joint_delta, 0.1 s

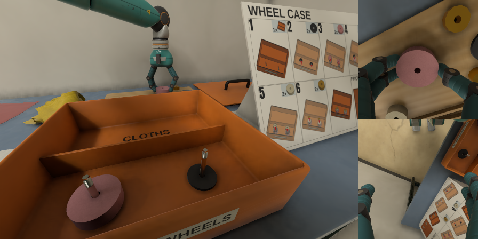R joints 112 52 -48 115 124 -110 8, 293 -83 343, 0 0 -100, 0 100 0, 126, tips 0 -75 146, 12 74 147, -12 74 147. L joints 72 75 -71 64 -84 79 -51, 517 506 31, 0 0 -100, 56 -83 0, 50, tips 0 34 145, 12 -33 146, -12 -34 147. Torso joints 479. Base. Head 45 30. Camera 172 64 198, 61 61 -50, 71 -71 0

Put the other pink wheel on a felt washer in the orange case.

L506505502503501509501485t500484496i500512497m500514497
